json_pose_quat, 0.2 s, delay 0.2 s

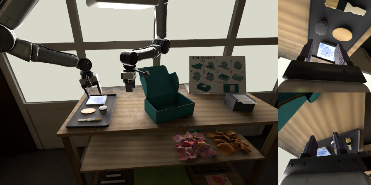R -29 -5 161, 1 -1 -100, -75 66 -1, 45. L 75 182 136, -7 -17 -98, 38 91 -19, 60. Base. Camera -698 315 480, 79 -44 -43, -50 -87 -2
{"right": {"position": [-0.029, -0.005, 0.161], "rotation": [0.001, -0.410, 0.912, -0.004], "gripper": 0.045}, "left": {"position": [0.075, 0.182, 0.136], "rotation": [0.020, -0.196, -0.976, 0.092], "gripper": 0.060}, "base": [0.000, 0.000, 0.000]}

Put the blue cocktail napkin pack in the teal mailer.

{"right": {"position": [0.092, 0.039, 0.141], "rotation": [0.001, -0.481, 0.877, -0.005]}, "left": {"position": [0.175, 0.191, 0.135], "rotation": [0.025, -0.215, -0.970, 0.110]}}
